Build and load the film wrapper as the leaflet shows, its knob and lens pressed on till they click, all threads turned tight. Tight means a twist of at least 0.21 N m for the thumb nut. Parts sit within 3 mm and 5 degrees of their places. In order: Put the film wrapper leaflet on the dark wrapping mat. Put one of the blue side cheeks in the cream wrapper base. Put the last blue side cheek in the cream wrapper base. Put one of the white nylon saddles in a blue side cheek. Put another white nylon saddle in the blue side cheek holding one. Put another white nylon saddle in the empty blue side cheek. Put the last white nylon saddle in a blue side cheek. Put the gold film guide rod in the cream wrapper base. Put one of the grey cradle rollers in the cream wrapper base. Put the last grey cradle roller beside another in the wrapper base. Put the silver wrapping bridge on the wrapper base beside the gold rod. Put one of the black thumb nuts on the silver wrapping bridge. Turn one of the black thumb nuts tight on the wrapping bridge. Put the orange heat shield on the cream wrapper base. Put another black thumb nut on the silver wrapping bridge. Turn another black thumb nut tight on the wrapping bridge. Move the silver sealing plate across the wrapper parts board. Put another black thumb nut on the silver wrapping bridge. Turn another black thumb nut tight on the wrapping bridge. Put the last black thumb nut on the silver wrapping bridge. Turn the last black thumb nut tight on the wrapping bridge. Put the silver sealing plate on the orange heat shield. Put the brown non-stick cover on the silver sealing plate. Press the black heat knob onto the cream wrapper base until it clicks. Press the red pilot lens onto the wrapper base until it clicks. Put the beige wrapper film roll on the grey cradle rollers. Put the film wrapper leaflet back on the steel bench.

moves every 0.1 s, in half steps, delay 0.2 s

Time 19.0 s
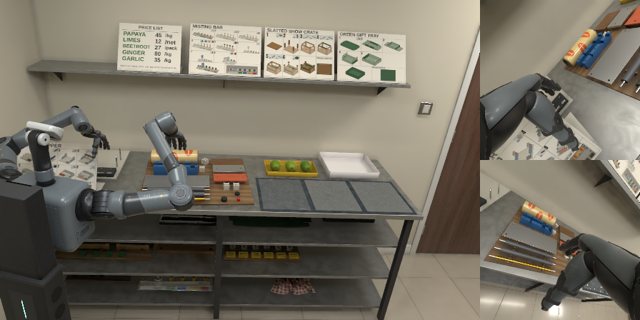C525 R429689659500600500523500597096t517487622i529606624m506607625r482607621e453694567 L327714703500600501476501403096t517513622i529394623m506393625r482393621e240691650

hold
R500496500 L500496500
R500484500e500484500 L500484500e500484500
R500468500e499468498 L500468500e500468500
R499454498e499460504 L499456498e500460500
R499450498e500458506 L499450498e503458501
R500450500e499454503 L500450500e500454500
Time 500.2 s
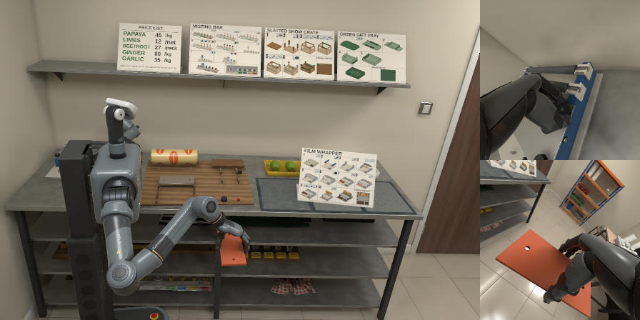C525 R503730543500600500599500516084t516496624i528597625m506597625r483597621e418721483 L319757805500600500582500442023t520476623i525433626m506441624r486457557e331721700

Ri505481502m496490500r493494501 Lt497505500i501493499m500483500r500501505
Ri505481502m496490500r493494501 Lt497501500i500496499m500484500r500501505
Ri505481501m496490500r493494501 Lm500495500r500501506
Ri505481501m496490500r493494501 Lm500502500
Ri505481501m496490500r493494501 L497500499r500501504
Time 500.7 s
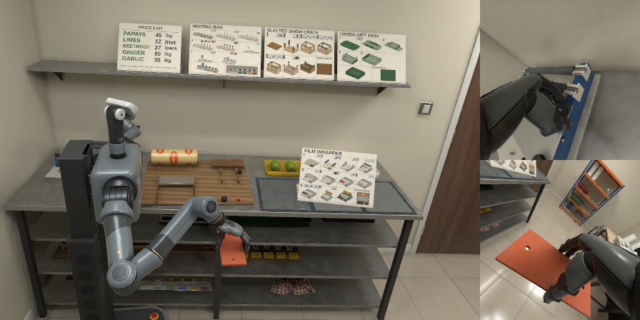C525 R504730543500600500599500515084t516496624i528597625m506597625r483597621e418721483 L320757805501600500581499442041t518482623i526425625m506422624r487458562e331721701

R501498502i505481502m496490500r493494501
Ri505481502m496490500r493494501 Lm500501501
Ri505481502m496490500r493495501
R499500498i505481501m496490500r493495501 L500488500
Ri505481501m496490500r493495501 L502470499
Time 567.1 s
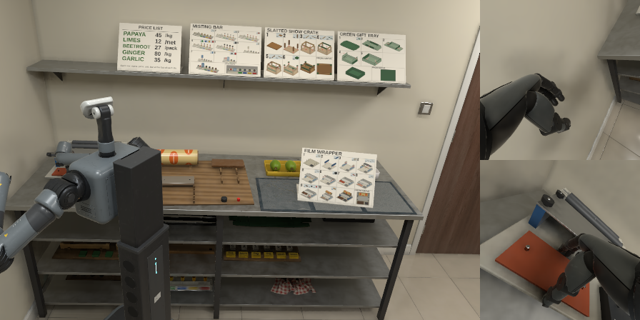C525 R261772754499600502493497600095t517491623i529602625m506604625r483601622e353724706 L241731583500600500589500455037t516480623i526426625m506426625r487460567e305722502

hold
Rt499500500m500499500
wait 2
Rm500498500
Li500499500
Lt500505501i501493501m500497500r500501502
Lt500516502i502482502m500487502r500500518
Rt500501500 Lt500526500i502477501m500478502r500485542
Rm500498501 Lt501525498i502478498m500473500r497453552
Lt501519497i501486498m500479498r495440536
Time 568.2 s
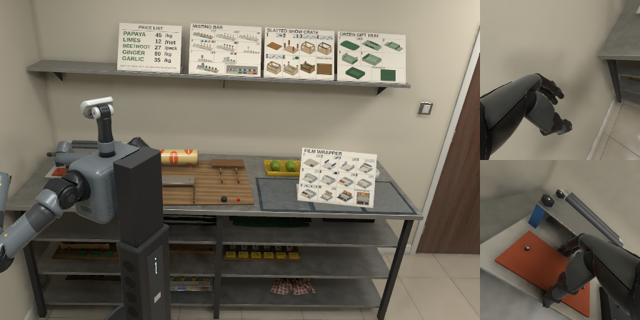C525 R261772754499600502493498600095t516491623i529602625m506604624r483601622e353724706 L241731584500600500589500455057t516490625i527414626m506419626r487461577e305722502

Li501491498r496452513
Rm500497501 Lt500504499m500495499
Lr499487498
R500498500 L500502506t500497501i500503501m500503500r500496499
R500482500 L501506518500496500500t500495502i500503501m500502500
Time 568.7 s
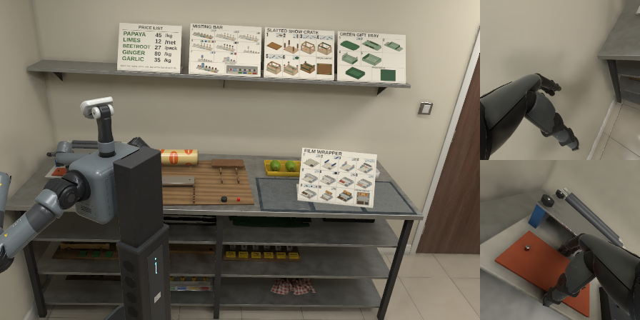C525 R261772754499600502493498600094t516492623i529602625m506603625r483601622e353724706 L241731583500600500589500455096t517513622i529395624m506394625r483400622e305722502

R500460500 L503512534500492500500t499500500i500499500m500500499r500499500
R500436500t500499500i500501500m500502499r500501500 L507520552500490500500t500497501i500501500m500501500r500501500
R506418497t500498500m500503499r500502500 L509526569500488500500t499500500i500499500m500502500
R521404490500498500500i500501500e522478528 L509530584500484503500t500499500
R545406483500494500500 L509530586500484503500m500501500
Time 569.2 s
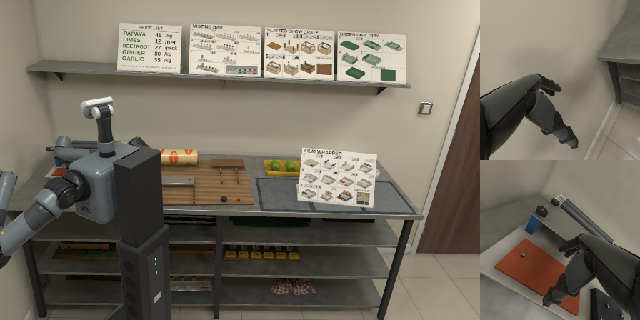C525 R261762754499600502493498600094t516491623i529603625m506602625r483602622e353723708 L242735592501600500592499461096t517510623i529398625m506395624r482396621e301722505

R577428470500492500500r500501499 L509526578500486500500
R601454457499490499500 L508520562500488500500
R609472452499486499500 L505514542501492501500
R611480447499482499500e610516518 L505510526501496501500
R608484442500480497500e612508511 L503504511
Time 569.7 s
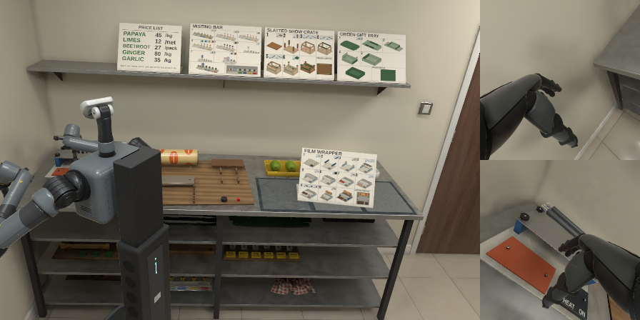C525 R279743746498600502486497599096t516490623i529603624m506604625r482603621e368723715 L244741613500600499596500473095t517509623i529397625m506397625r482397621e289726522

R604482437499474496500
R594476433497462497500
R578474434497450497500
R547476445499442496500 L501500499
R516478456499440496500
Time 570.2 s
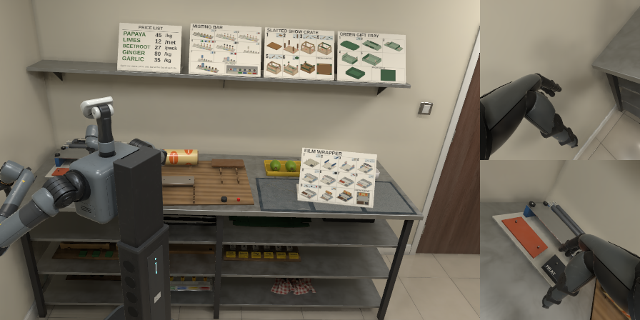C525 R306738729498600502460498591096t516490623i529603624m506604625r482604621e399725717 L245742615500600500597500474095t517509623i529397625m506397625r482397621e288727525

R496480467497442497500
R487482476499446499500
R487484481499454499500
R489488489499464499500
R490492493499476501500
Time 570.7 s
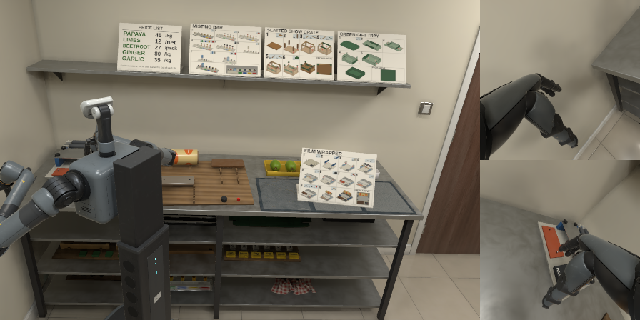C525 R309732719500600501419499559096t516490623i529603624m506604625r482604621e411724715 L245742615500600500597500474095t517509623i529397625m506397625r482397621e288727525

R494496494499484501500
R497498497
hold
hold
hold
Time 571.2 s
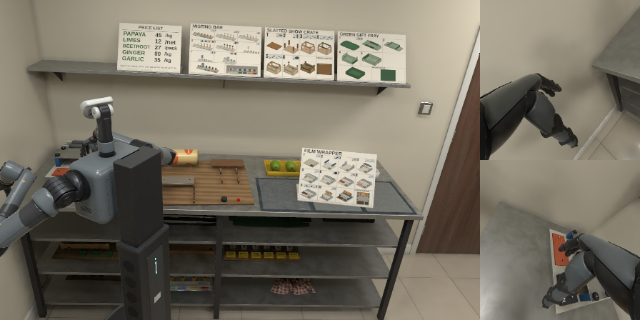C525 R307730717500600500410500544096t516490623i529603624m506604625r482604621e410723715 L245742615500600500597500474095t517509623i529397625m506397625r482397621e288727525

B500500498
B500500493
B500500487
B500500480
R501500501 B500500474
L500500503 B500500468
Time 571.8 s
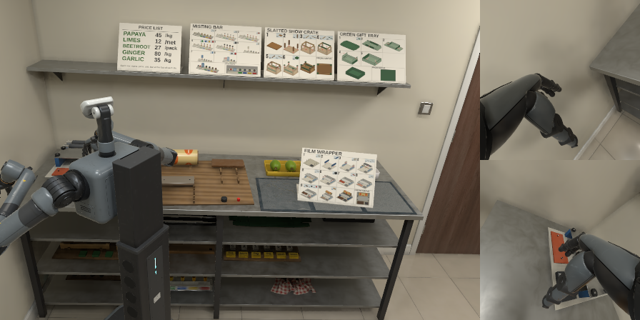C525 R310730719500600500411500546096t516490623i529603624m506604625r482604621e412723715 L245742618500600500596500472095t517509623i529397625m506397625r482397621e287727527

R501500501 B500500462
B500500457
R503500500 B500500452
B500500448
B500500443
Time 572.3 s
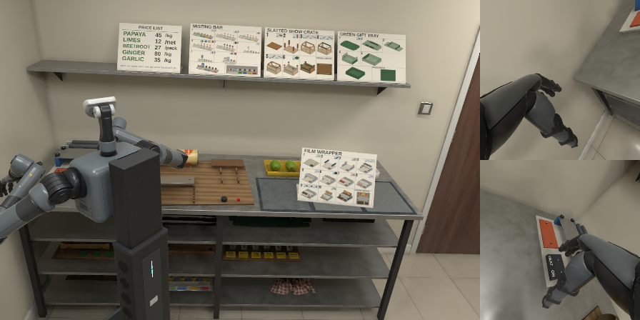C525 R327730728500600500419500558096t516490623i529603624m506604625r482604621e427723710 L249742637500600500591500459095t517509623i529397625m506397625r482397621e279727540

R502500501 L502500501 B500500438
B500500433
B500500430
B500500426
B500500423
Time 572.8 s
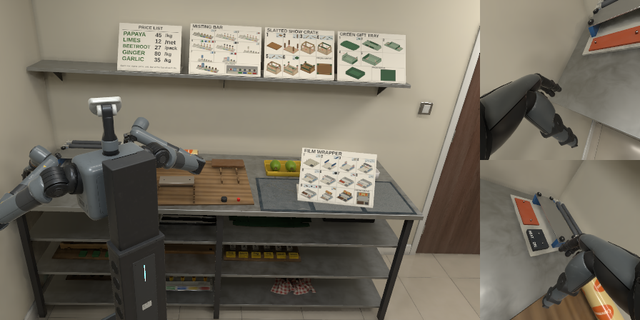C525 R359730738500600500434500575096t516490623i529603624m506604625r482604621e451723698 L262742667500600500579500439095t517509623i529397625m506397625r482397621e269727564

B500500420
L502498501 B500500418
B500500416
B500500415
B500500414
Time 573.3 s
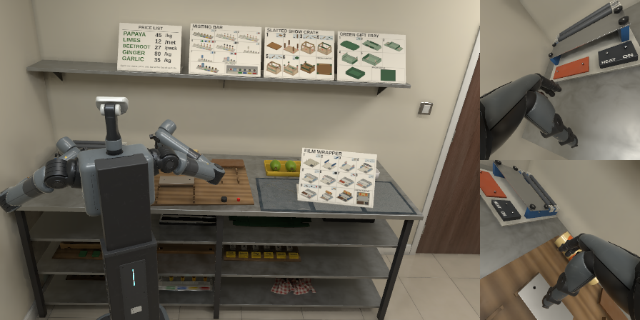C525 R402730739499600500459500591096t516490623i529603624m506604625r482604621e478723674 L288742699500600500558500419095t517509623i529397625m506397625r482397621e264727599

B500500413
B500500413
B500500414
B500500415
B500500416
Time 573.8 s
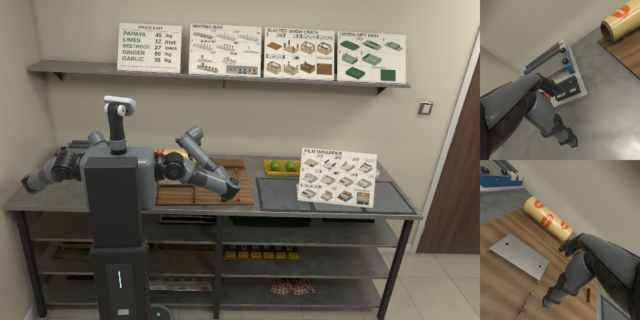C525 R446730725500600500490500599096t516490623i529603624m506604625r482604621e497723640 L326742724500600500529500404095t517509623i529397625m506397625r482397621e271727636

B500500418
B500500420
B500500423
B500500426
B500500429
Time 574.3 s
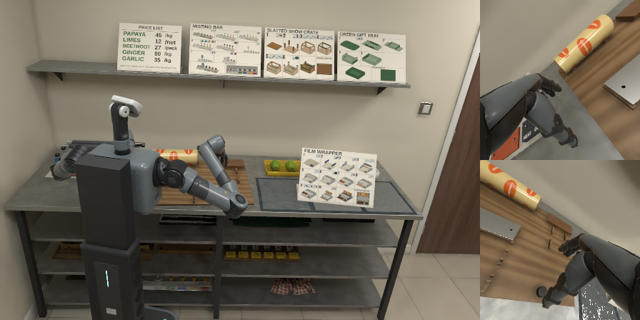C525 R483730700500600500521500598096t516490623i529603624m506604625r482604621e505723603 L368742736500600500499500400095t517509623i529397625m506397625r482397621e289727669

B500500433
B500500437
L497500500 B500500442
B500500447
B500500452
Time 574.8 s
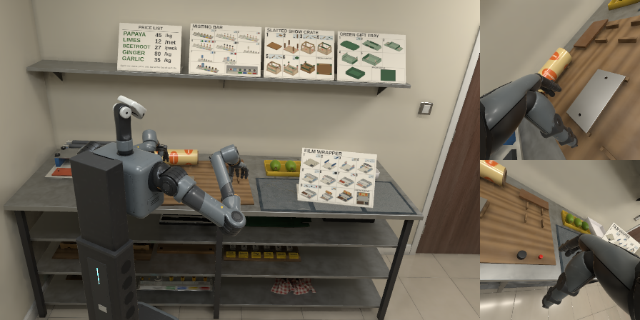C525 R506730672500600501545500589096t516490623i529603624m506604625r482604621e503723571 L404742735500600500473500404095t517509623i529397625m506397625r482397621e311727691

R499498501 B500500457
B500500463
B500500469
B500500475
R499500502 L497500500 B500500480
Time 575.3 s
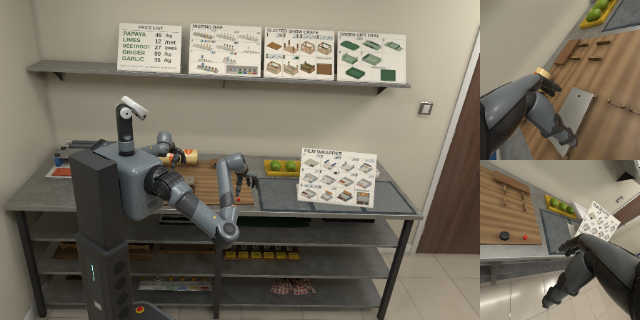C525 R516730651500600501559500581096t516490623i529603624m506604625r482604621e497723551 L426742730500600500458500409095t517509623i529397625m506397625r482397621e329727702

B500500487
R499500502 L497500501 B500500493
hold
L499500502
hold
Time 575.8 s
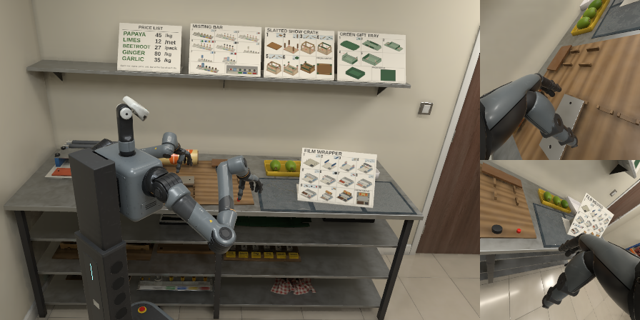C525 R519730643500600501563500577096t516490623i529603624m506604625r482604621e494723543 L433742727500600500453500412095t517509623i529397625m506397625r482397621e336727705

hold
hold
L493506507500492500500
L486514515500480500500
L476522523500468500500
L468530532500460500500
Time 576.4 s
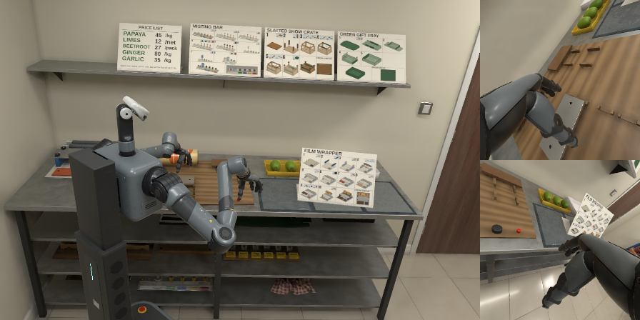C525 R519730643500600501563500577096t516490623i529603624m506604625r482604621e494723543 L433743728500600500455500411095t517509623i529397625m506397625r482397621e336727705

L464536539500452500500
L460540541502446501500
L462542537502452501500
L472542529502462501500
L482536517502478501500
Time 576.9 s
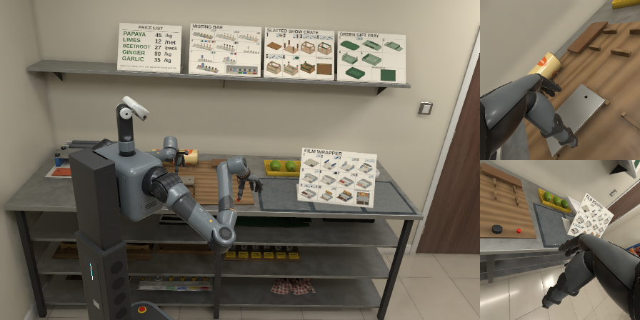C525 R519730644500600501563500577096t516490623i529603624m506604625r482604621e494723543 L424751737500600500493500400095t517509623i529397625m506397625r482397621e335732702

L494530506500492500500
L499516502
hold
L500500500
hold
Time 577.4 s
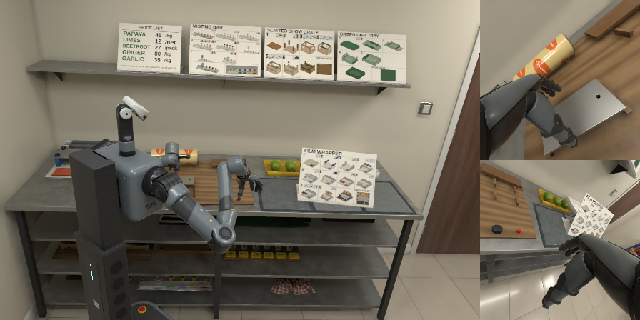C525 R519730644500600501563500577096t516490623i529603624m506604625r482604621e494723543 L420760741500600500512500401095t517509623i529397625m506397625r482397621e336735700

hold
L500514500e494496501
L500530500
L498540499
L498542499
L500536500503502499500
L500526500
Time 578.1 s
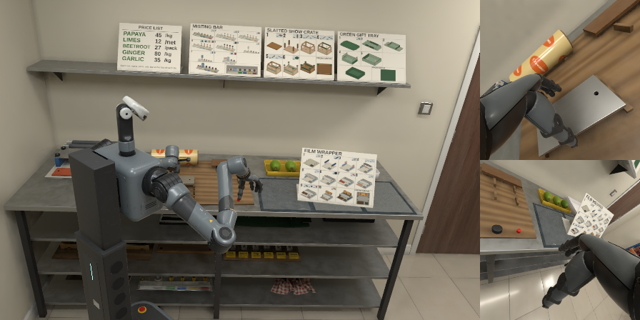C525 R519730644500600501563500577096t516490623i529603624m506604625r482604621e494723543 L420765741500600500512500401095t517509623i529397625m506397625r482397621e334735699

L500514500500500500500
hold
L500500500
hold
Lt500494501i500503500m500503500r500502500
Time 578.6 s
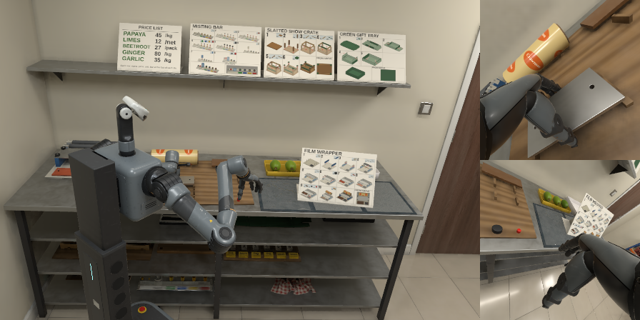C525 R519730644500600501563500577096t516490623i529603624m506604625r482604621e494723543 L420771741500600501511501401096t517509623i529397625m506397625r482397621e334736698

Lt500492501i499505500m500505500r500504500
Lt500495501i500505500m500505500r500504500
Lt500499500i500505500m500505500r500504500
Lt500498500i500501500m500501500r500505500
Lt500484502i500507501m500503500r501506500
Lt501470502i499514502m500506500r500503500
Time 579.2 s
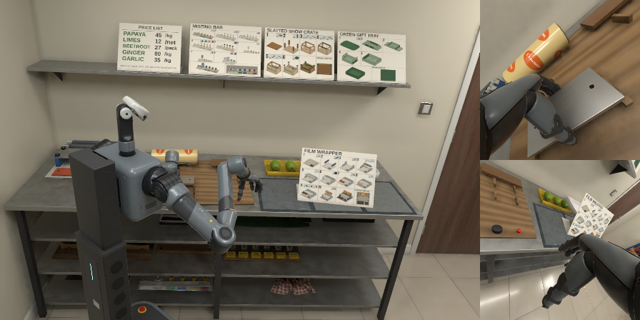C525 R519730644500600501563500577096t516490623i529603624m506604625r482604621e494723543 L420772741500600501511501401088t517507623i528402624m506402624r483402621e334736698

Lt502459500i499520502m500510500r500504500
Lt502461499r500505501
Li498521501m500511500r500506501
hold
Lm500512500
hold
L500496500
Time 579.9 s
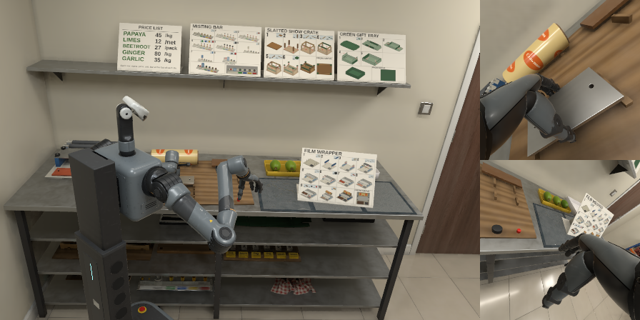C525 R519730644500600501563500577096t516490623i529603624m506604625r482604621e494723543 L420771741500600501511501401084t516503624i528403625m506402624r483402621e334736698

L500482500
L500460500
L500432500
L496410500e506478520
L474400500e487472520
R499500497 L448404503
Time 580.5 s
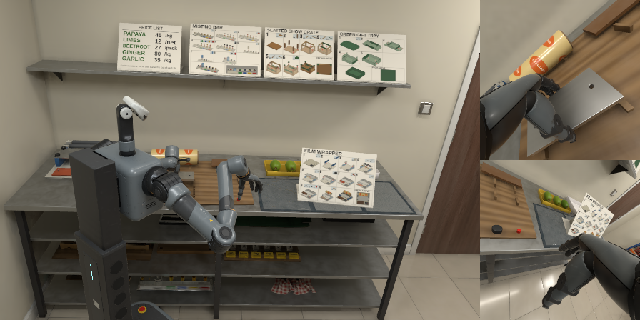C525 R519730644500600500563500577096t516490623i529603624m506604625r482604621e494723543 L420762742500600500511500401084t517503624i528403625m506402624r483402621e334735699

R498498499 L411436505
L384468507
L373488507500502500500
L374492508
L374496508
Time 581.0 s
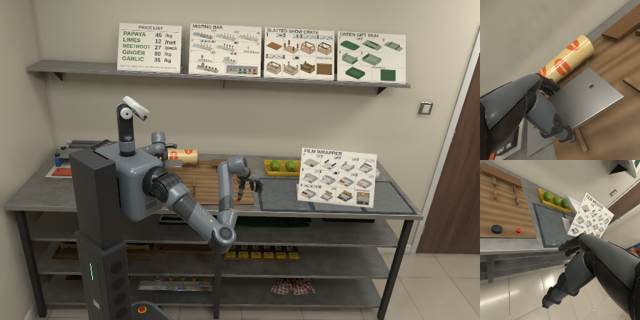C525 R519730644500600500563500577096t516490623i529603624m506604625r482604621e494723543 L399746743500600501511501401084t517503624i528403625m506402624r483402621e321729697

L379496508
L379494508500502500500
R499500497 L376494509
R499500497 L374494508e459496405
L374494508e469494414
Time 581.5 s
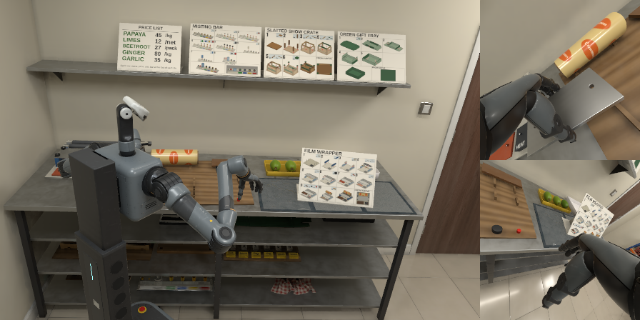C525 R519730644500600500563500577096t516490623i529603624m506604625r482604621e494723543 L365746746501600500509500400084t516503624i528403625m506402624r483402621e296726674

R500500500 L374494508501500503500e478496419
L374496508e486498429
L373496509e490496441
L373496509500500500500e492494452
L376494509e493490462
